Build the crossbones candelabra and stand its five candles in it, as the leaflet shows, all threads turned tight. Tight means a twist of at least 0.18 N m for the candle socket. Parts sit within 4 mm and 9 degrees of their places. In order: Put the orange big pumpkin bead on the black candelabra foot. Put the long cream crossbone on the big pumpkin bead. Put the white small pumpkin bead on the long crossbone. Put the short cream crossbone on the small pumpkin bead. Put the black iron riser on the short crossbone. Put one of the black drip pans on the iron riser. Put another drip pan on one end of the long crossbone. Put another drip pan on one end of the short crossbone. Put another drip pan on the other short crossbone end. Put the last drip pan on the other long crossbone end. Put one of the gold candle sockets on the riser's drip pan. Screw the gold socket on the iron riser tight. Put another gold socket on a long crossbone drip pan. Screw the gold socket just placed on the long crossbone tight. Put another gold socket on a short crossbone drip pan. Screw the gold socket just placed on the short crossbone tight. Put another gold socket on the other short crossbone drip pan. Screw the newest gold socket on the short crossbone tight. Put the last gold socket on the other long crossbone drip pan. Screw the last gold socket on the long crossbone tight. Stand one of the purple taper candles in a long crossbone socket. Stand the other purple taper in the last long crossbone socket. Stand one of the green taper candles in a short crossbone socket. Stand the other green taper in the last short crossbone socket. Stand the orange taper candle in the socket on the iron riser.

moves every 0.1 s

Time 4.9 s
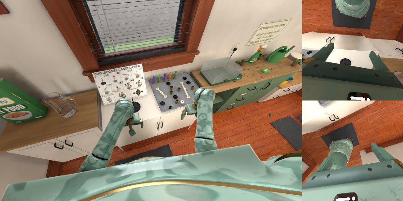C555 R563663331499600500599501514110e551617260 L472661312500600500401500486110e444616247 E492555

hold
Le492499503
Le480498509
L500499500e472496514
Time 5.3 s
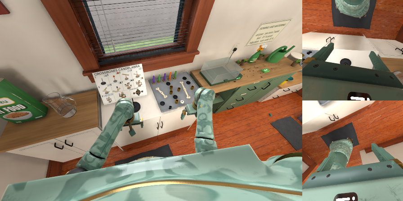C555 R563663331499600500599501514110e551617260 L472661312499600500401499486110e440616249 E492555

Le470494516
Le474493514
L500500499
hold
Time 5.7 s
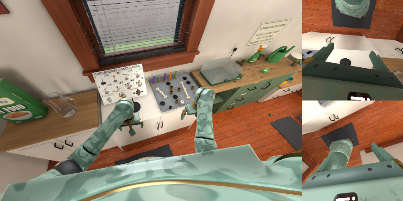C555 R563663331499600500599501514110e551617260 L472661312499600500401499486110e431614254 E492555

hold
hold
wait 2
R502499499500498499500
R505499499500494496500
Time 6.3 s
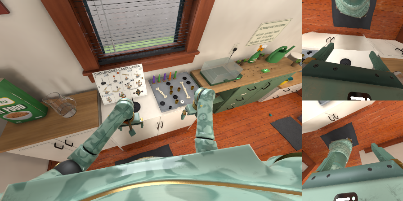C555 R564663331501600500599499516110e551617260 L472661312500600500401500486110e431614254 E492555

R509498498499490493500e501500499
R513497498498486490500e500500500
R516495498497482488500e501501499
R519493498495478485500e503501499
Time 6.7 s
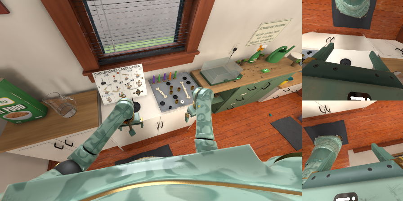C555 R569662330514599499593487535110e552617259 L472661312500600500401500486110e431614254 E492555

R522490498493474483500e504501498
R524487498491472480500e505500498
R526482498489470478500e505501497
R526477499485468476500e505501497
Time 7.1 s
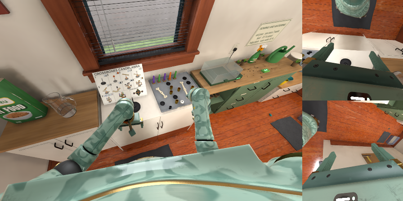C555 R581655330547588499557471577110e554617258 L472661312500600500401500486110e431614254 E492555

R525473500482467475500
R523468501478468473500
R520463501475470471500e505501497
R516458501472472470500e507501497
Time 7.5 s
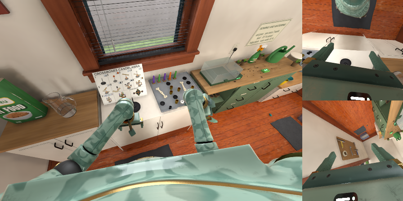C555 R590640330579562503504490599110e556618257 L472661312500600500401500486110e431614254 E492555

R511454501470474468500e508501496
R506450502469478467500e508500496
R499444504469482465500e508500499
R491429510472486460500e512499507
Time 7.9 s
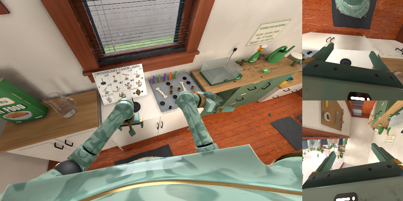C555 R592617331597519513480541589110e560618256 L472661312500600500401500486110e431614254 E492555

R478401522480489452500e519495522
R462373530495493445500e528488542
R448365522509496444500e533480554
R441378505517500448500e534474554
